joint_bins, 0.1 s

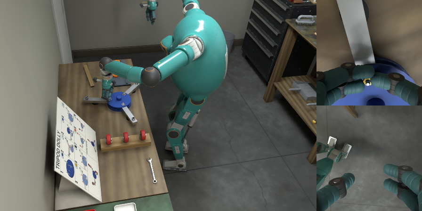R joints 70 97 -41 131 -69 96 -62, 307 -310 210, 0 0 -100, 47 -88 0, 40, tips 0 -29 145, 12 28 146, -12 28 146. L joints 65 79 -64 99 -90 80 -63, 447 373 39, -1 0 -100, -14 -99 0, 1, tips 0 10 130, 12 -2 127, -12 -13 131. Torso joints 483. Base. Camera 46 1694 1187, 6 -75 -66, -99 -13 5

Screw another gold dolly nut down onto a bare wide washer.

128 128 128 128 128 128 128 80 128 128 128 128 128 128 128 128 128 128 127 128 129 127 129 87 0 128 128 128 128 128 128 128 128 128 128 128 128 128
